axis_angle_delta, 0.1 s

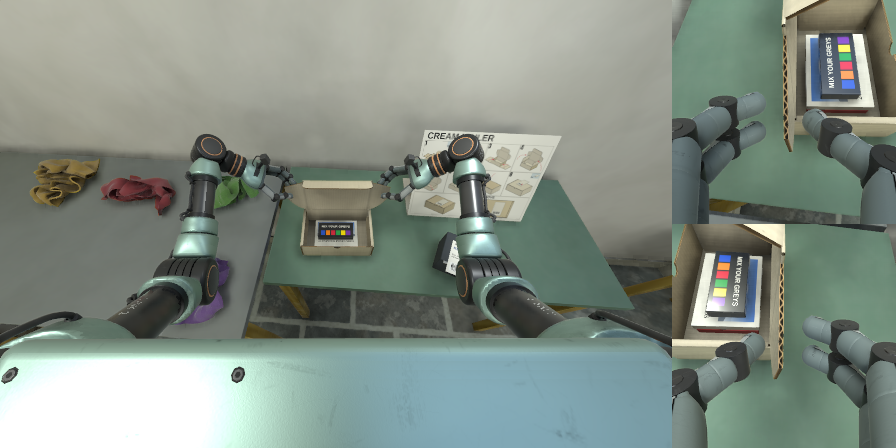R 588 -155 172, 7 74 -67, 99 2 12, 26, tips 0 -22 145, 12 21 147, -12 21 146. L 588 146 171, 6 -74 -67, -100 1 -10, 26, tips 0 22 145, 12 -21 146, -12 -21 146. Base. Head 0 58. Camera 123 0 713, 53 0 -85, 0 -100 0

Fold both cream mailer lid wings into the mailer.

right position: 0.0 0.3 -0.2; rotation: 0.00 -1.00 0.01 0.4; gripper: 2.7; thumb: 0.0 0.0 0.0; index: 0.0 0.0 0.0; middle: 0.0 0.1 0.0
left position: 0.0 -0.2 -0.2; rotation: 0.19 -0.77 -0.62 0.2; gripper: 2.6; thumb: 0.0 0.0 0.0; index: 0.0 0.0 0.0; middle: 0.0 0.0 0.0
base: 0.0 0.0 0.0
